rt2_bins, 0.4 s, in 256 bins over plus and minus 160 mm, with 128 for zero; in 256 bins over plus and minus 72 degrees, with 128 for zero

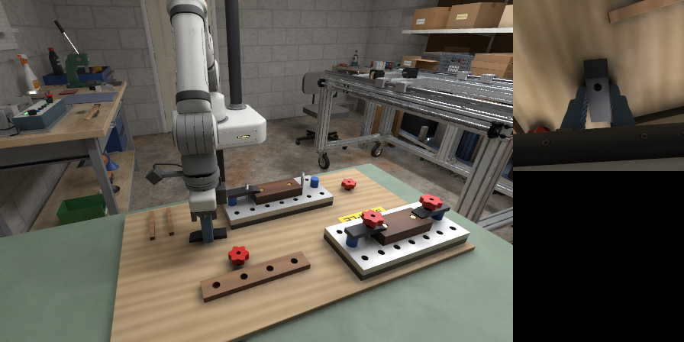R 598 -82 27, -1 0 -100, -99 14 1, 25. Base. Camera 1048 -112 404, -84 26 -47, 30 95 -1

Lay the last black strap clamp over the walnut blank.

0 124 141 179 128 128 132 255 128 128 128
